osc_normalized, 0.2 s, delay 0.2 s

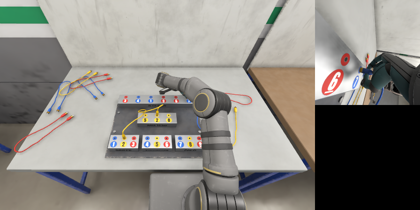R 578 -28 60, -36 -61 -70, 86 -51 1, 3, tips 13 28 89, 15 51 91, 5 37 55. Base. Head 0 50. Camera 17 159 650, 64 0 -77, 0 -100 0

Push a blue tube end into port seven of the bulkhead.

[0.000, 0.000, 0.000, 0.000, 0.000, 0.000, 0.52, -0.001, 0.015, -0.006, 0.004, -0.023, 0.003, 0.000, 0.004, 0.014, 0.000, 0.000, 0.000, 0.000, 0.000]
